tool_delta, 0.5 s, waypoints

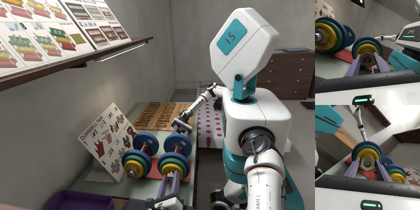R 62 596 866, -23 0 -97, -82 -54 20, 57. L -1 594 593, 23 0 97, 82 -54 -19, 49. Base. Camera 695, -4 40 92, 99 10 0

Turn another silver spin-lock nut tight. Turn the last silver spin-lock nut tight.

R500500501500500587477 L499500502500500587486 B500500500
